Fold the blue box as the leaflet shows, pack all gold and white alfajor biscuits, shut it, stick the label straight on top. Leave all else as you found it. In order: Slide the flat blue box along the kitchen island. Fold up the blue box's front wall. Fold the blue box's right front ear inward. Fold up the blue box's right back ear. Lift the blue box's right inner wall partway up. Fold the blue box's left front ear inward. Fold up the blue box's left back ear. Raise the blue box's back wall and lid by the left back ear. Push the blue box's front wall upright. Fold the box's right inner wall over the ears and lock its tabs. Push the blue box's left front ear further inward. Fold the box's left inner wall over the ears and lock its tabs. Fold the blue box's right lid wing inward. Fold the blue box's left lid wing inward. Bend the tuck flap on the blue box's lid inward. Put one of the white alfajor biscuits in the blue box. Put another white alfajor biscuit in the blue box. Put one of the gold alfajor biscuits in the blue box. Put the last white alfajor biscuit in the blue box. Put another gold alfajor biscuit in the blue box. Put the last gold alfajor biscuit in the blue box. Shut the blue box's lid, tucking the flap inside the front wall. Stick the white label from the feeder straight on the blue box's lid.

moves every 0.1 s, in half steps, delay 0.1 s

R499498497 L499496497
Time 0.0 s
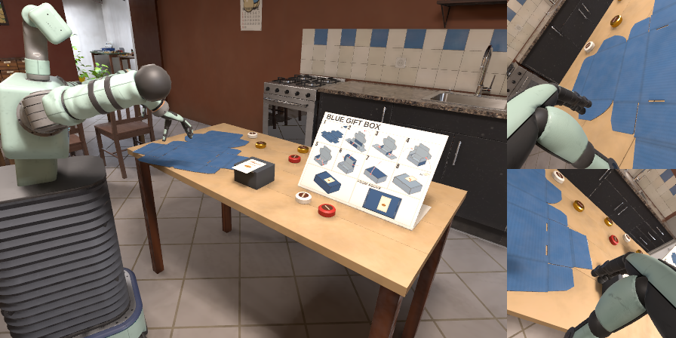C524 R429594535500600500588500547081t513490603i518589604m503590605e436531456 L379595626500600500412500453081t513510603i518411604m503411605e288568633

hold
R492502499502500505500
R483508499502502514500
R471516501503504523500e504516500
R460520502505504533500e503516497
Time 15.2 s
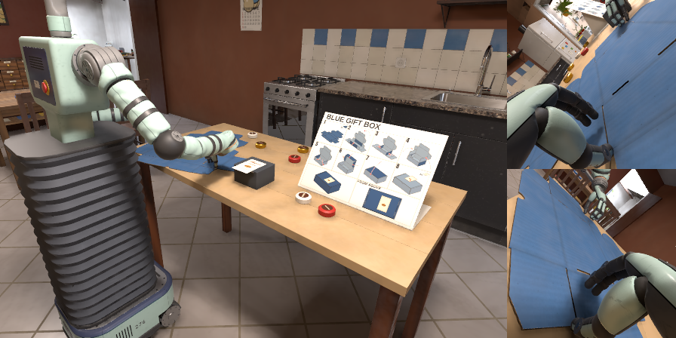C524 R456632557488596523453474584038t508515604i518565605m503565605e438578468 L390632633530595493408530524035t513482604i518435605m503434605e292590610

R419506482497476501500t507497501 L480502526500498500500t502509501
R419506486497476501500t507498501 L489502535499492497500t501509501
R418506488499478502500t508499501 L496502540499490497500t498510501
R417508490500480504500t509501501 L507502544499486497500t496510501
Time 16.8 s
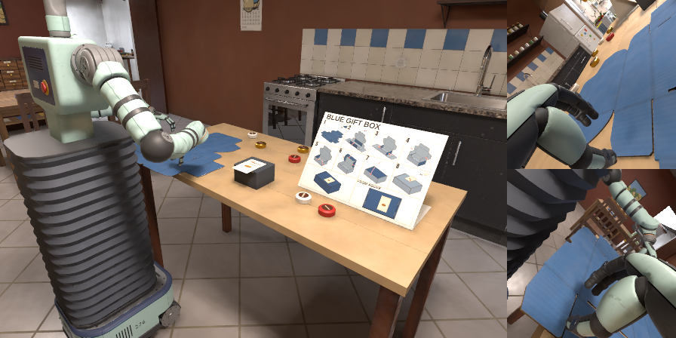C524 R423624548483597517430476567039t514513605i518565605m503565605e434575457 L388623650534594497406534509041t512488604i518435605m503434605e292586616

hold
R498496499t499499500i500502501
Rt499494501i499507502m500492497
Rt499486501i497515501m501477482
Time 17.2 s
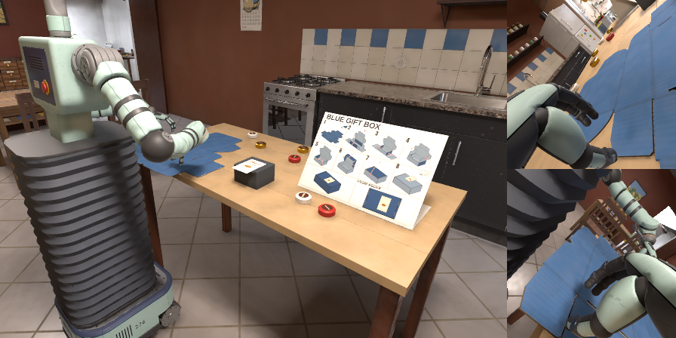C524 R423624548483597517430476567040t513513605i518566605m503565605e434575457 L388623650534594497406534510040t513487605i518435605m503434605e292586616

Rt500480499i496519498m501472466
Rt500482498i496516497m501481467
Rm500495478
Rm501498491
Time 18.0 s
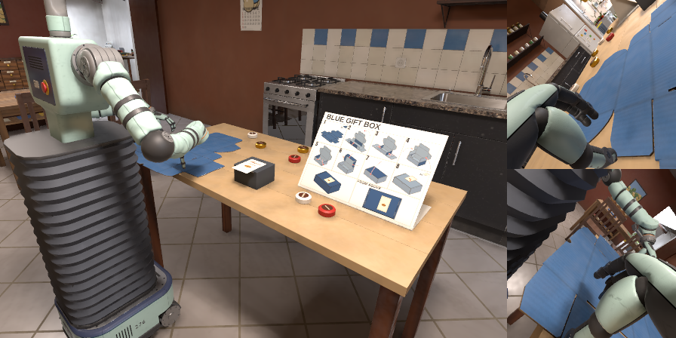C524 R423624548483597517430476567060t512490603i513589604m505536564e434575457 L388623650534594497406534510040t513487605i518435605m503434605e292586615

R444500519504532502500t500515490i500487493 L519492427504516515500t500514500i500486500m500487500
R439500519504534502500t500513487i500486486e433536484 L519490421506518516500
R441500520504532502500t500508490i500490488e422540490 L519490421504518515500m500495500
R440500522504534500500t500507499i500494500m500500499 L521492422504520517500
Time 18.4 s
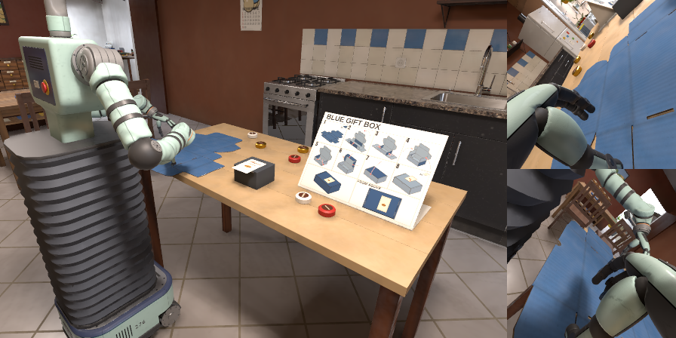C524 R412625552486597522446474580036t513506596i513573598m506536562e423581454 L392622636524597497405524520066t513500605i518421605m503421605e293587616

R440502522504534500500t500499500i500500499m499500500 L523492423504520517500e535502500
R440500522506534501500t500502499i500497498 L521492422504518517500
R438500521504534500500t501512496i502487493m500500498 L519492421504518517500
R438500521504534502500t500500498i500501499m500500501 L519492421504518515500
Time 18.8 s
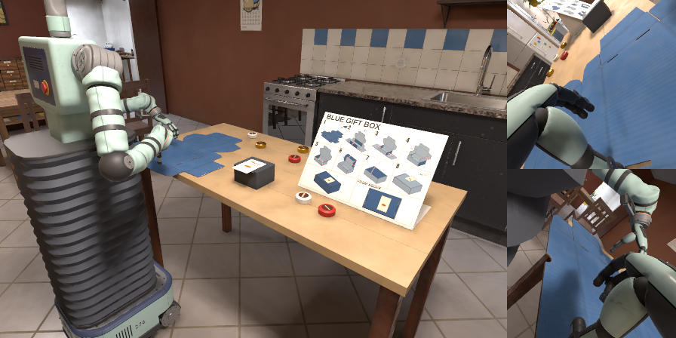C524 R399625557491595528469470590029t513510593i513568593m505536562e401589453 L397621619510599498407511534070t513502605i518420605m503420605e301587616

R441500520504534502500t500498499i500504500m500500501 L516492439503514512500
R441502520503532499500i499507501e368488521 L508494473
R455500517503524499500e410486515
R479498508503512499500e463492505
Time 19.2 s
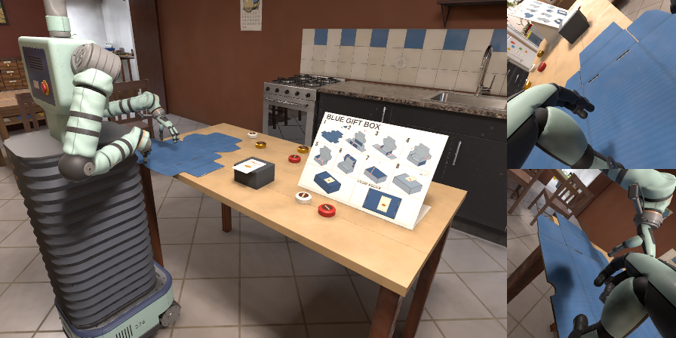C524 R386626562498595532493468594027t513512591i513567591m505536562e371590456 L400621607501600500410501544070t513502605i518420605m503420605e308587616

R496498500500504500500e491498500
hold
hold
hold
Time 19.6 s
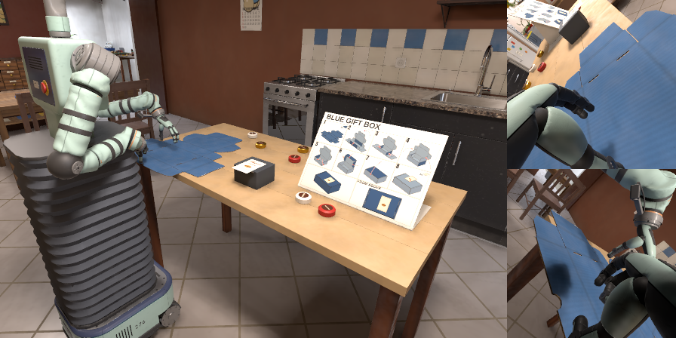C524 R384626563499595533499467595028t513511591i513568591m505536562e366589457 L400621607501600499410502544070t513502605i518420605m503420605e308587616

L499534497
Re511500496 L499570497500502500500
L501566498
L501544498
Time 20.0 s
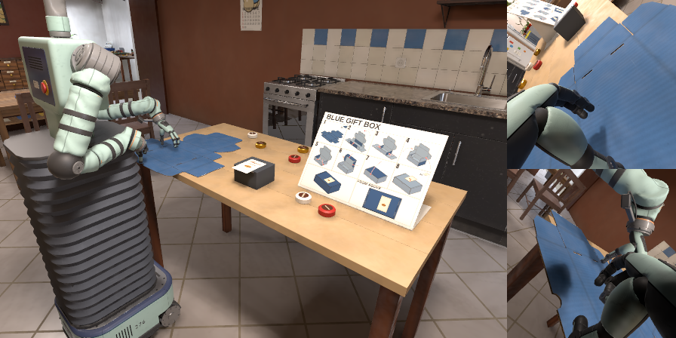C524 R384626563500595533499467595028t513511591i513568591m505536562e367589457 L400629607501600499410502544070t513502605i518420605m503420605e308588614

L498522499
hold
hold
L497516503t501498500
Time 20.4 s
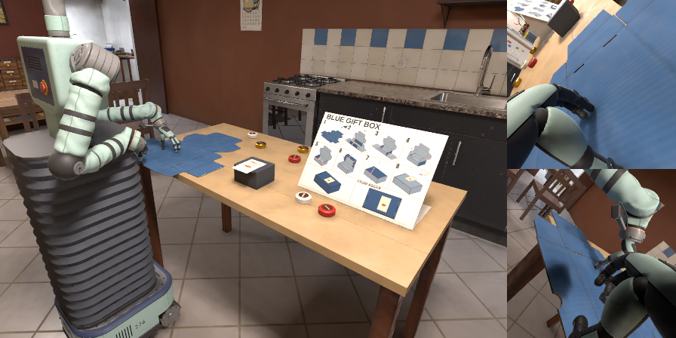C524 R384626562500594533499467594028t513511591i513568591m505536562e367589457 L400633606501600500410501544071t512504604i518420605m503420604e308589612

Lt501497500m501499501
hold
R503498503
Lt501496501m500499502
hold
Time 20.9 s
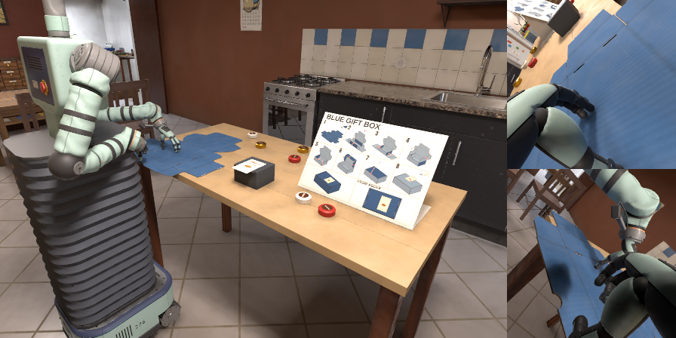C524 R384626563500594533499467594028t513511591i513568591m505536562e367589457 L400633606502600500410501544071t512503604i518420605m503419604e308589612

Lt501496501
hold
Lt501495501
Re526504492
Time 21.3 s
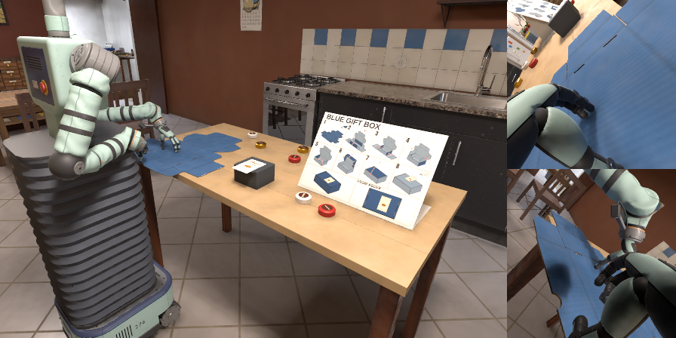C524 R384626563500594533499467594028t513511591i513568591m505536562e367589457 L400633606502600500410502544071t512503604i518420605m503419605e308589612

Re568510484 Lm501499501
Re595510483
Re603506489
Re602502497 Lt501495501
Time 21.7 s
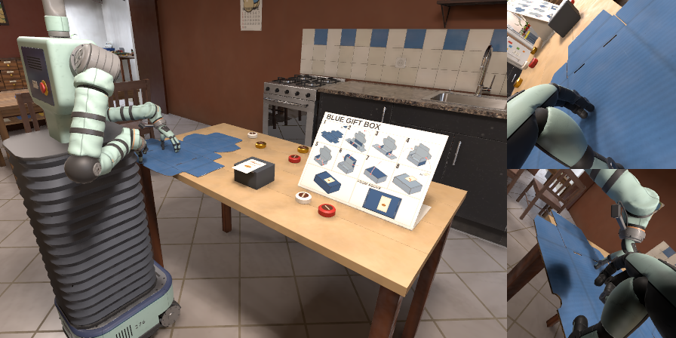C524 R384626563500595533499467595028t513511591i513568591m505536562e380590454 L400633607502600500410502544071t513503604i518420605m504419605e308589612

Re602498506
R502506501e586496509 Lt501494501
R504524502e544498509
R505542504e512502507 Lm500499501
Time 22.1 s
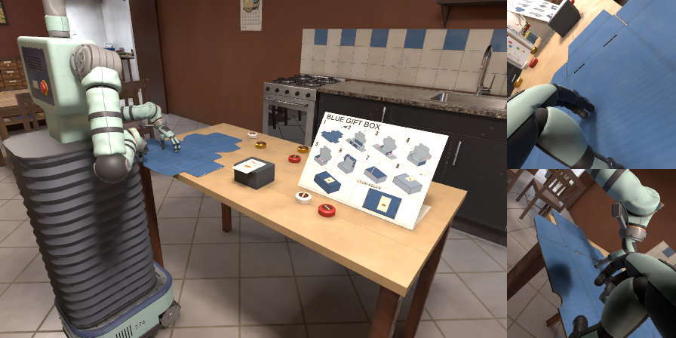C524 R384628563500594533499467594028t513511591i513568591m505536563e401590455 L400633607502600500410502544071t513503604i518420605m504419605e308589612

R505548504
R507542510 Lt501493501
R519522521
R525498527496500500500
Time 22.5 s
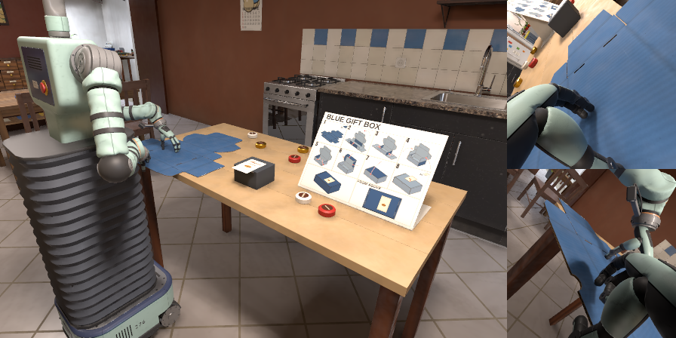C524 R385637564500594533499467594028t513511591i513568591m505536563e402591457 L400633607502600500410502544071t513503604i518420605m503419605e308589612

R516474518489502500500
R507464510485508500500
R508470506486520502500 Lt501493501
R511480505488530503500
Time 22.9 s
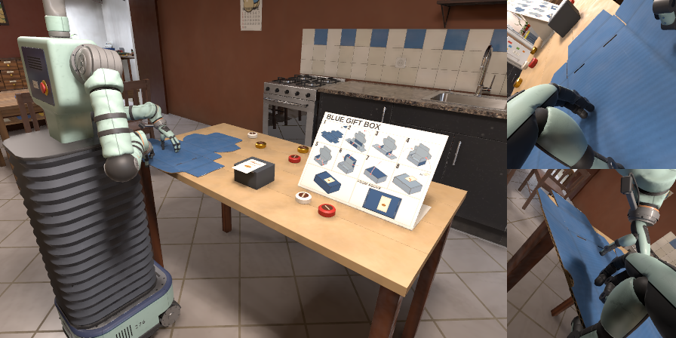C524 R388633567501597525504475597029t514510591i513568591m505536563e404593462 L400633607502600500410502544071t513503604i518420605m504419605e308589612

R511482505488534501500 Lt501492501
R511482505488534501500t498501499
R512482503490534502500e433508523
R516480507490532502500t499502498e455508528
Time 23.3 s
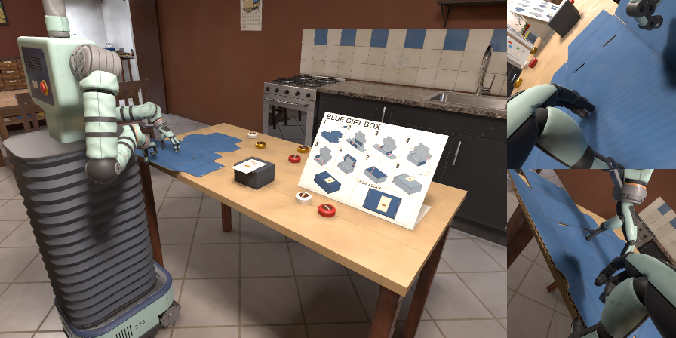C524 R391630568504598517528483594029t513510591i513568591m505536563e389595464 L400633607502600500410502544071t513503604i518420605m504419605e308589612

R523474517491526500500e483510538
R531466529494516499500e513514550
R542464545497508501500e546516560
R551470557e571514566
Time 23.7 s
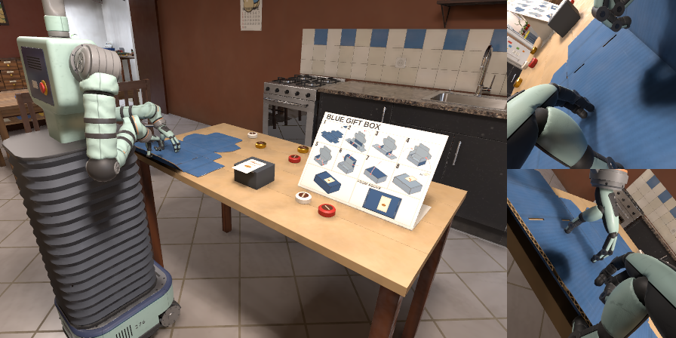C524 R396625572506599512543487589029t513511590i513568591m505536563e385598472 L400633607502600500410502544070t512502604i518420605m503419605e308589612

R558486563t499502499e571508568 Lm500501501
R556504562e554502561
R548518554
R537522540
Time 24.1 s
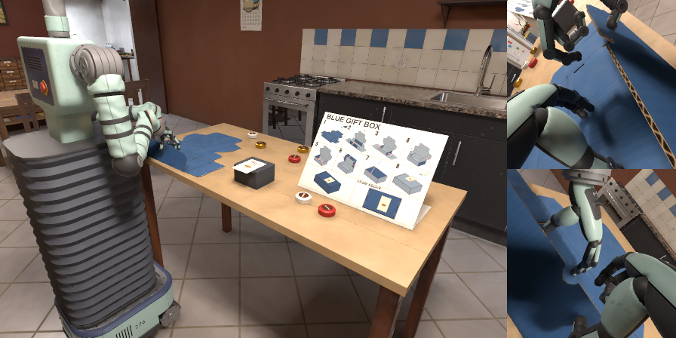C524 R407623584505599511544488589028t513511590i513568591m505536563e399600486 L400633607502600500410502544071t512502604i518420605m503419605e308589612

R522514520 Lt502492501
R501498498
R479484473t498501499 Lm502501501
R461478454
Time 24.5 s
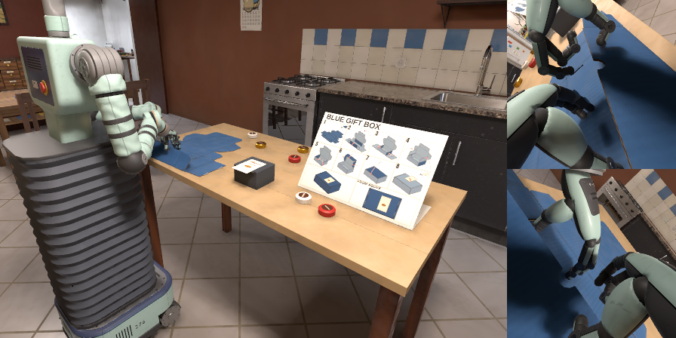C524 R409624586505599511544488589027t513512590i513568591m505536563e401599490 L400633607502600500410502544070t512502604i518420605m502419605e308589612

R452486444e466498448
R454486447t500499500e469496451 Lm501502501
R465460461e471498472
R480448476t501499500e485500494
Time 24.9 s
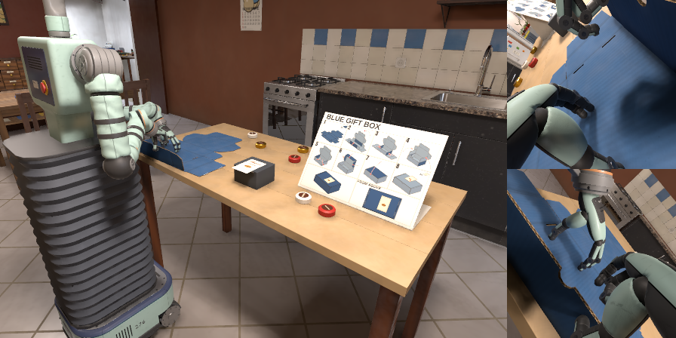C524 R399620575506599512544487589027t512512590i513568591m505536563e394599479 L400633607502600500410502544070t513502604i518420605m503419605e308589612

R491468492e497500503
Rt501499500
hold
hold
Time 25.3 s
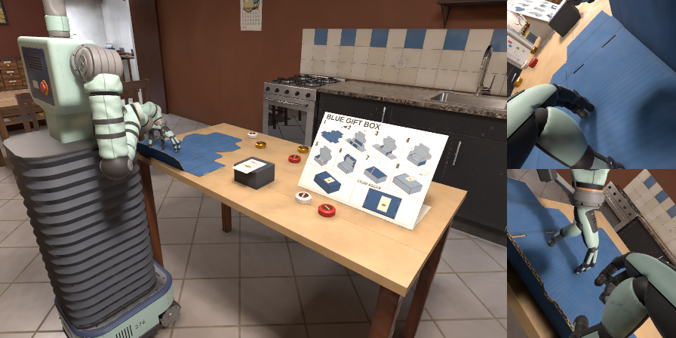C524 R397614573505599511544487589028t513512590i513568591m505536563e393599479 L400633607502600500410502544070t513502604i518420605m503419605e308589612

hold
Lt502492502
R501500498 Lm501503502
hold
Lt501492501
Lt501494501i500503501m501502501
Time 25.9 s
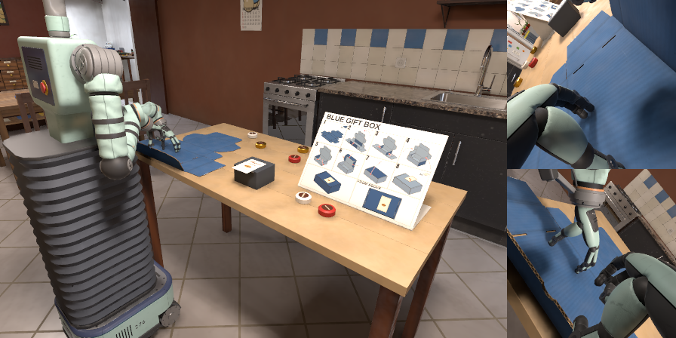C524 R397614573505599511544487589028t513511590i513568591m505536563e393599478 L401633607502600500410502544070t513502605i518420605m503419606e308589612

Lt500488501i500508501m500504500
R503498499 Lt501479501i500514501m500508500
R525500472496488500500 Lt501473500i499515500m500509499
R552504437490472502500 Lt501476500i500512500
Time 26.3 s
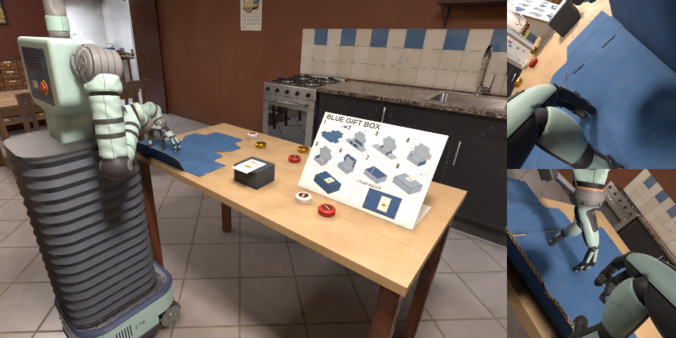C524 R398614572505599511543488590028t513511590i513568591m505536563e393599478 L400633607502600500410502544066t512502605i518425606m503420605e308589612

R563506421489464504500e606456413 Lt501479500i500508500m501504500
R568506416489464504500e614434410 Lt501486500i500503500m500498500
R562514424489468504500 Lt501491500i500499500m500496500
R552526437489474504500 Lt501495500i500497500m500495500
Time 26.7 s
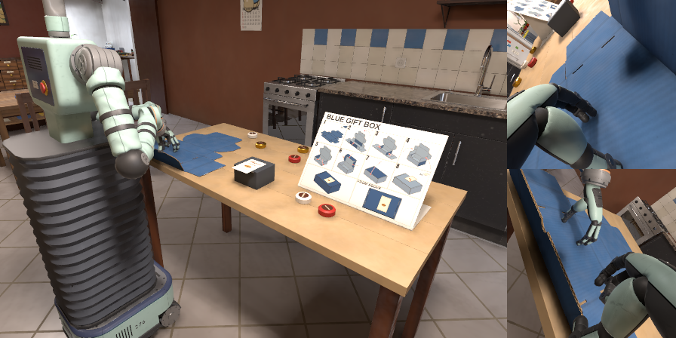C524 R411616554502600504518495598028t513511590i513568591m505536563e413590461 L400633607501600500410501544059t512499605i517428606m503426605e308589613

R531546464492484503500 Lt501496500i500495500
R514562489497492501500 Lt501497500i501494500m500497500
R503544503500486500500 Lt501498500i501493500
R500512509500474500500 Lt501499500
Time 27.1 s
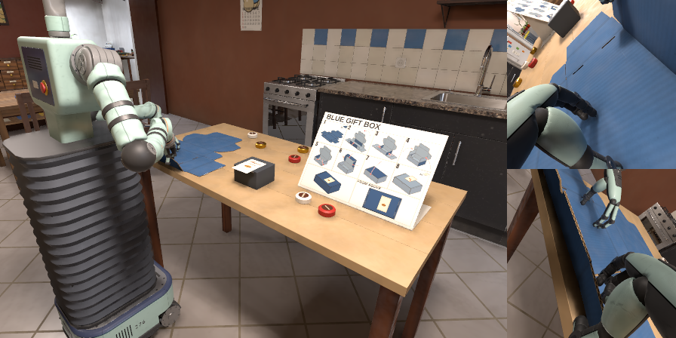C524 R417627547500600500506500600028t513511590i513568591m505536562e422580451 L400633607502600499410502544062t512500605i517429606m503422605e308589612

R504496511500466500500 Li501493499m500499500
R506494511500464500500 Lt501500500
R504494511499464502500 Li500492499
R501492512499464502500 Lt501500501
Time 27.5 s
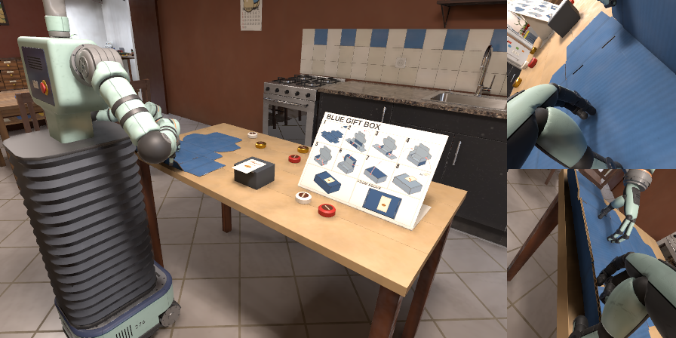C524 R417627549500600501480499598028t513511590i513568591m505536562e433575455 L400633606501600500410501544065t512501604i518426605m503421605e308589612

R501492512500464500500 Li500494500
R502492510500464500500
R501492512499464502500 Lt501499500m500498501
R501492513497464501500
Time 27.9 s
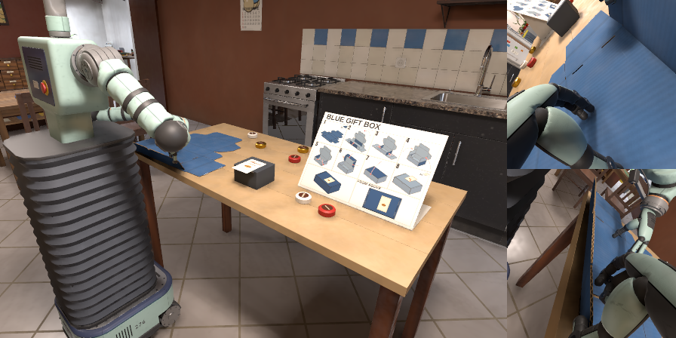C524 R418626551500600501454499589028t513511590i513568591m505536563e444568461 L401633606501600500410501544068t512502605i517420605m503422604e309589612

R504492515498464499500
R506490516500464500500e524488535
R506490516499464502500e520492535
R506490516499464502500
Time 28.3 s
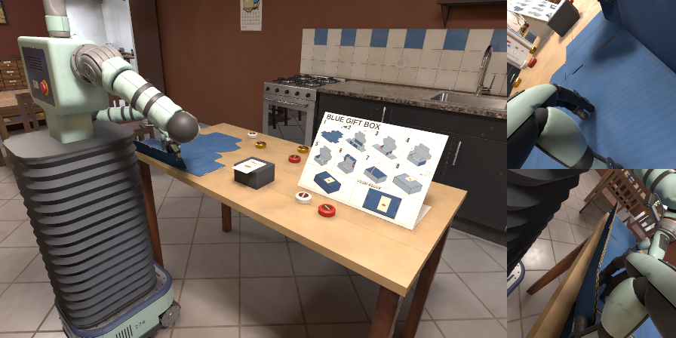C524 R419624554500600501431500573028t513511590i513568591m505536563e450564469 L401633606501600500410501544068t512502604i518420605m503422604e308589612

R506488520500466500500
R503488528500470500500t499500500
R499488541498480499500
R494486554498490499500
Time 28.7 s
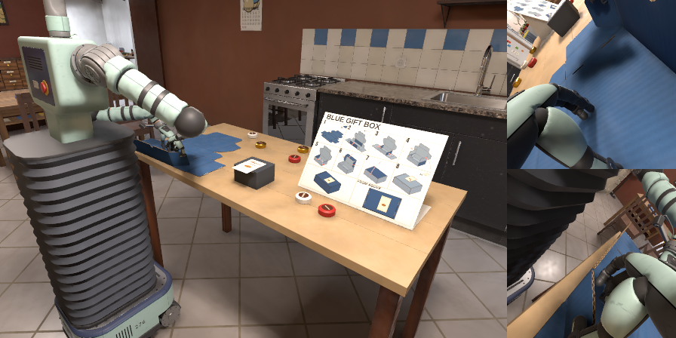C524 R420622559500600501416499554029t513511591i513568591m505536563e454563478 L401633606501600500410501544068t512502604i518420605m503422604e308589612

R480484555500500500500
R467486551500508500500
R455490543500510500500
R446496533500512500500
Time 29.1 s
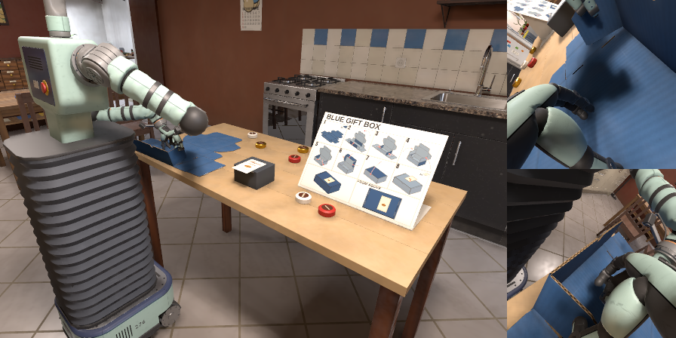C524 R415620570500600500416500555029t513511591i513568591m505536563e455565490 L401633606501600500410501544068t512502604i518420605m504422604e308589612

R442502523500514500500
R442510512500518500500
R449516502500526500500t500501500
R455516493500530500500
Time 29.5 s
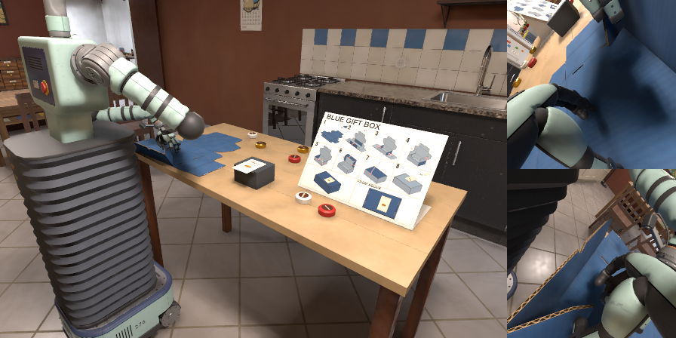C524 R403622574500600500424500565029t512511591i513568591m505536563e451571495 L401633606501600500410501544068t512502604i518420605m504422604e308589612

R470510493502522501500
hold
R511492505500488500500
R529484508500472500500
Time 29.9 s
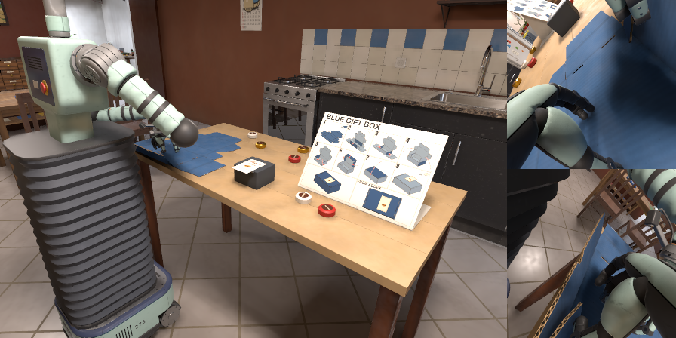C524 R398623573499600500432499573028t512512591i513568591m505536563e446576492 L401633606501600500410501544068t512502604i518420605m503422605e308589612

R552480501500470500500e534460508
R569478487498474499500e533458490
R563466475500480500500
R550452472500488500500
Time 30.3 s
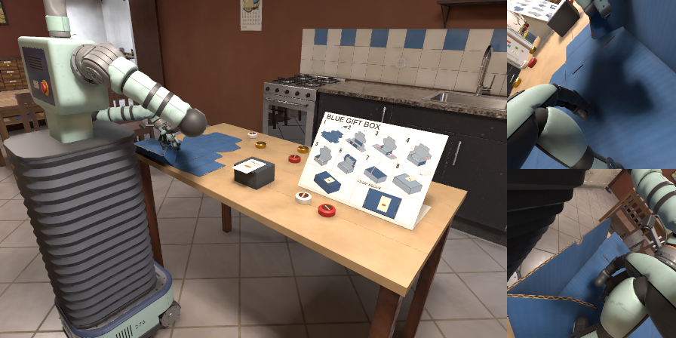C524 R410619571500600500418500558028t512512591i513568591m505536563e453568493 L401633606501600500410501544068t512502604i518420605m504422605e308589612

R547450482500498500500
R554456502501506503500
R568482524502512505500
R583510539504518506500
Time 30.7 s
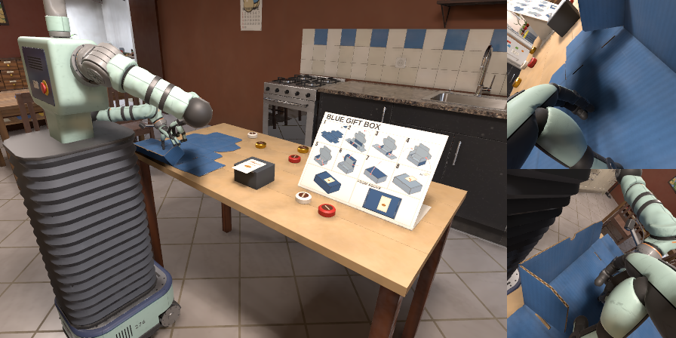C524 R422609569499600502418498558028t512512591i513568591m505536563e459558488 L401633606501600500410501544068t512502604i518420605m503422605e308589612

R589526546504522506500
R587536545505524504500
R585542544505524502500
R583548541505522502500
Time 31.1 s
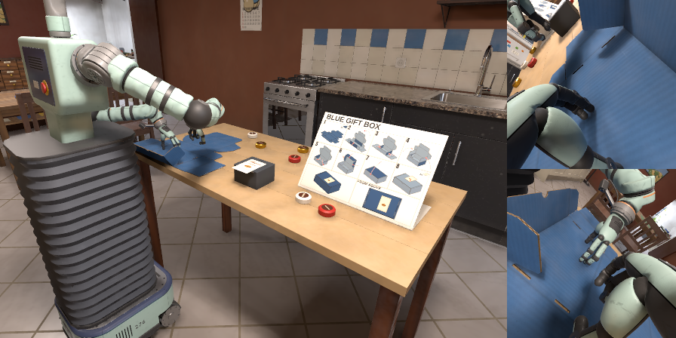C524 R442616579494600506429492570028t512512591i513568591m505536563e458560491 L401633606501600500410501544068t512502604i518420605m504422605e308589612

R580550542504522502500
R578550541504524502500
R551534527503516499500
R517514510
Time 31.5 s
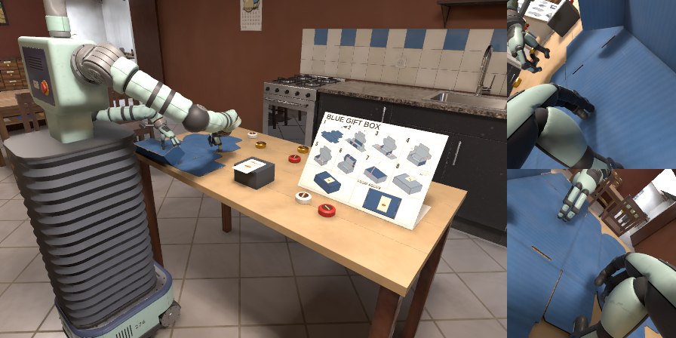C524 R459627588491599510442487580028t512512591i513568591m505536563e454566501 L401633606501600500410501544068t512502604i518420605m504422605e308589612

R501502503
hold
hold
hold
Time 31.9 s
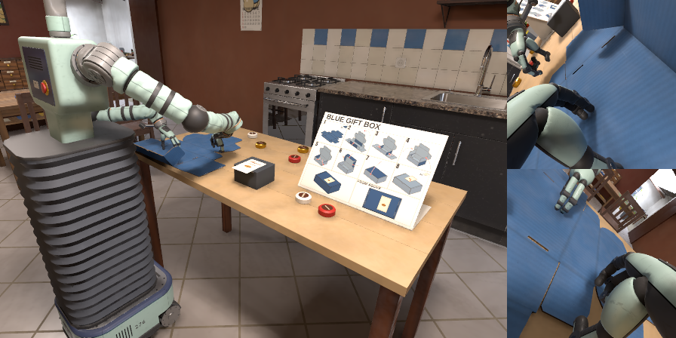C524 R460628588493599510442488581028t512512591i513568591m505536563e453567503 L401633606501600500410501544068t512502604i518420605m504422605e308589612

R497498503
hold
hold
R499514502
R502530501
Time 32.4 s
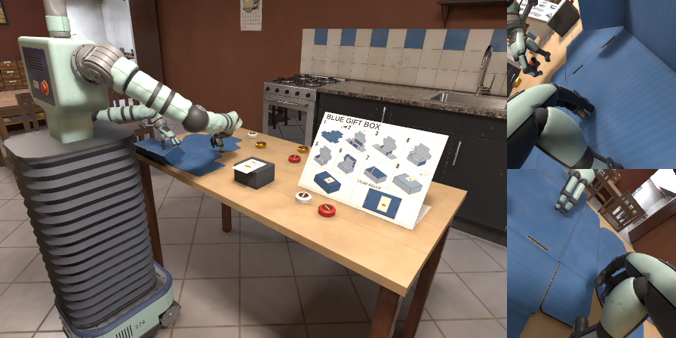C524 R460628589493599510442488581028t512512591i513568591m505536563e453567503 L401633606501600500410501544068t512502604i518420605m504422605e308589612

R500536500
R497534501500500500500
R492520508
R485504513
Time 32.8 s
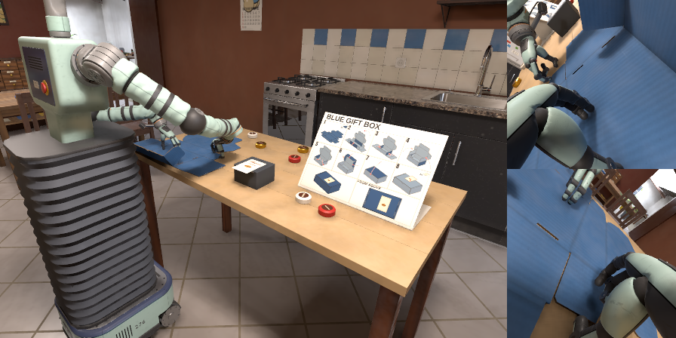C524 R460636589493599510442487581028t512512591i513568591m505536563e450570506 L401633606501600500410501544068t512502604i518420605m504422605e308589612

R484500512t500499500
R485500513
Rt501500500
Rt502502499
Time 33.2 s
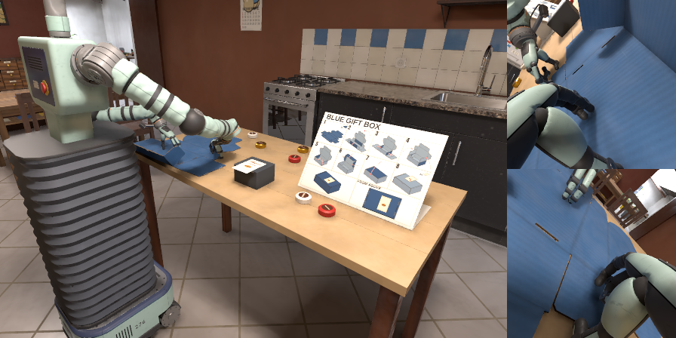C524 R458636590493599510442488581030t511509591i513568591m505536563e449571507 L401633606501600500410501544069t512502604i518420605m503422604e308589612

R490498507t502503499
R490494507
R490490507t503504499
R490484507
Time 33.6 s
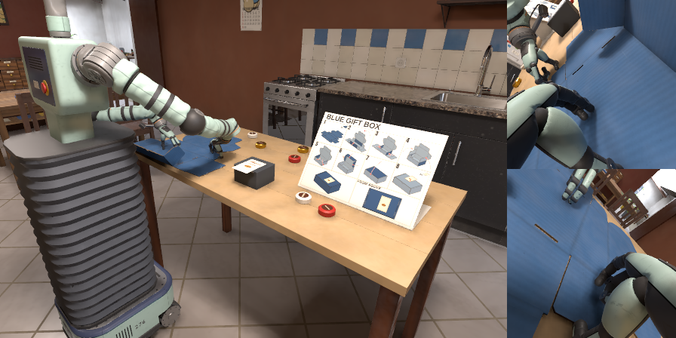C524 R458636591493599510442488581031t511508591i513568591m505536563e450571507 L401633606501600500410501544069t512503604i518420605m504423604e308589612

R490478507t504505498
R490476507t504505498
R488474508
R484474511t504505497
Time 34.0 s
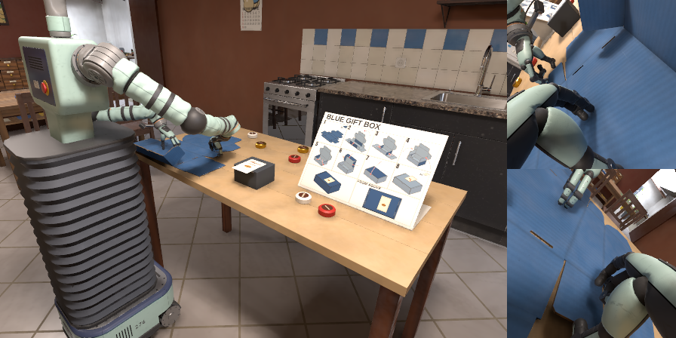C524 R457632591493599510442488581030t512510591i513568591m505536563e451569506 L401633606501600500410501544069t512504604i518420605m503423604e308589612

R484474512
R481474513
R488476512t499498500
R493480506t498496501
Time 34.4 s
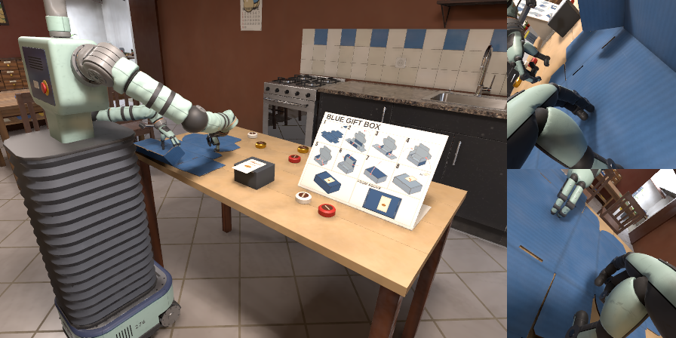C524 R455627593493599510442488581024t516515589i513568591m505536563e452567505 L401633607501600500410501544069t512503604i518420605m503422604e308589612

R514494489
R532508472
R524508480t499499500
hold
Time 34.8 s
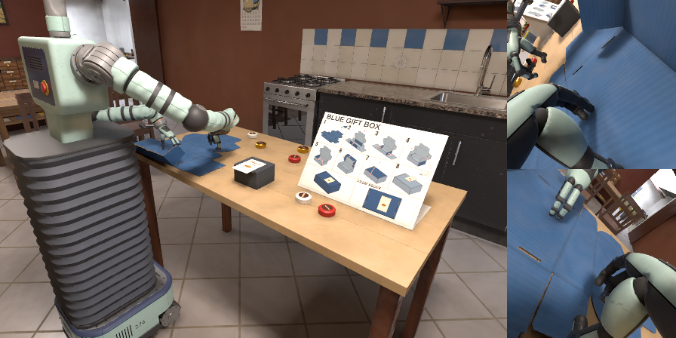C524 R457626591493599510442488581028t514512590i513568591m505536563e453567504 L401633607501600500410501544069t512503604i518420605m503422604e308589612

hold
R497498501
R500502500
R505518498500498500500
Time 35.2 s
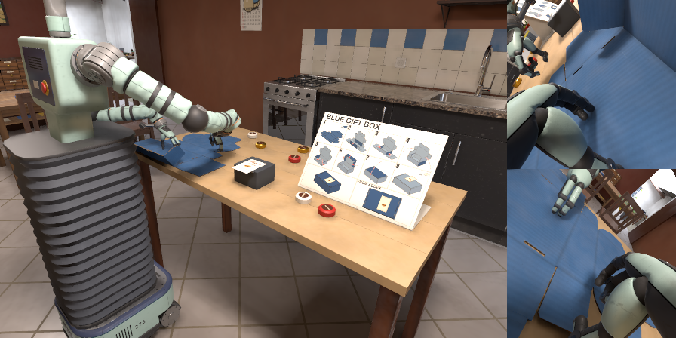C524 R458626590493599510442488581028t513511590i513568591m505536563e453567503 L401633607501600500410501544070t512504604i518420605m503423604e308589612

R508534497
R504540500
R499540502
R490524507
